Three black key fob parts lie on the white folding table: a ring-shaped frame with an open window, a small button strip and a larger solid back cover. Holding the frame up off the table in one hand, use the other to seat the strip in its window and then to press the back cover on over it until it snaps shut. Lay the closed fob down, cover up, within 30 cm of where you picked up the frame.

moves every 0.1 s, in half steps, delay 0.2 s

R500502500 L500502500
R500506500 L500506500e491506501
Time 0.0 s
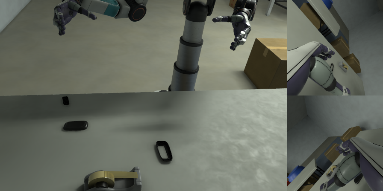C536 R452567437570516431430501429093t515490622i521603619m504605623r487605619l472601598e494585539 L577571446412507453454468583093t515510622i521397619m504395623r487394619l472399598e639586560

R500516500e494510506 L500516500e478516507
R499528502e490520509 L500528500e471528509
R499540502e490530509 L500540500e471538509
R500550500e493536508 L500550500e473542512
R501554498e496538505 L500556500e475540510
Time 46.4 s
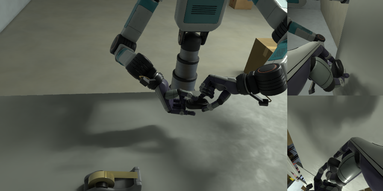C536 R548620399595492470504599486022t515519622i515576623m506536587r491532578l482532570e484617496 L556619403430568480527500404019t514484622i515432623m507467576r492471568l483470561e638572452

Lt498493499
hold
Lt498492499i501505499
Lt498491499i501507499m500500499
Lt498489499i501508499m500500498r500500497l501499499
Lt499488498i501509499m500500496l501500498
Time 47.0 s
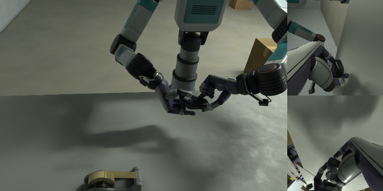C536 R548620399595492470504599486022t515519622i515576623m506536587r491532578l482532570e484617496 L556619403430568480527500404019t514484622i515432623m507467576r492471568l483470561e638572452

Lt499487497i501510498m500501496r500500496l501500498
L499502502500500500500t500486497i502511498m500500496r500500496l501500498
hold
Lt499487498
hold
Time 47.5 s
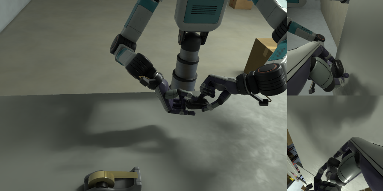C536 R548620399595492470504599486022t515519622i515576623m506536587r491532578l482532570e484617496 L556619403430568480527500404019t514484622i515432623m507467572r492471565l483470558e638572452

hold
hold
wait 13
Lt501487498l501500500
Rm501501502
hold
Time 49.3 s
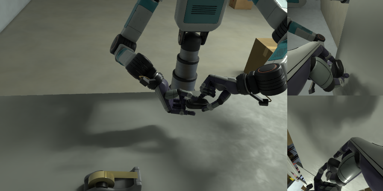C536 R548620399595492470504599486022t515519622i515576623m506536587r491532578l482532570e484617496 L556619403430568480527500404019t513484622i516432623m507467571r492471564l483469557e638572452

Rm500501502
hold
hold
R496502501
R486502504
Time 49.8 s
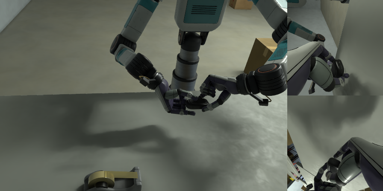C536 R548620399595492470504599486022t515519622i515576623m507536587r491532578l482532570e484617496 L556619403430568480527500404019t514484622i516432623m507467571r492471564l483469557e638572452

R473504510 Lt499488498i500509498
R461506514m500500499 Lt500492499i500505499
R447504518m500499498 Lt501493499i500504499m500500502r499499500l501500502
R431496521 Lt501494499m500500504r499499502l501500504
R428490524 L497504497500496500500i501506499m500500504r500500503
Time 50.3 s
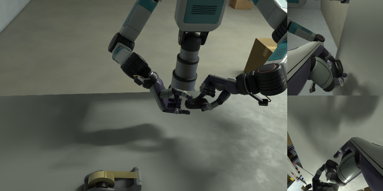C536 R543620401595492470504599486023t515519622i515576623m506537589r491532578l482532570e481617498 L556619403430568480527500404019t513483622i515431623m507467571r492471564l483470557e638572452

R435484522 L490508492500492500500m500500503r500500502l501499503
R447482518 L483516488501484498500
R462486512 L475522481501476498500
R477492507 L468528476500470500500
R490498503 L464530471500466500500t501493499m500500501l501500502
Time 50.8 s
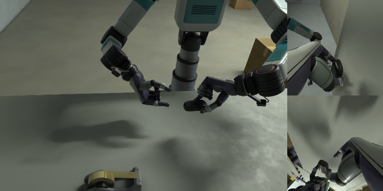C536 R525616406595493470503599486022t515519622i515576623m506536587r491532578l482532570e472612505 L554620401432569476533500406019t513483622i516431623m507467575r492471568l483469561e638573452

L462532470501464498500t501492499i500508499l501500501e487506500
L462532470501464498500t501491499i500509499m500500499r500500498l501500500
L460532469500464500500t502490499i501511499m500500497r500500496l501500498
L460536469501464498500t502488498i502512498m500500496l501500497
L465540473501468498500t502487498i502513498m500500496r499500496
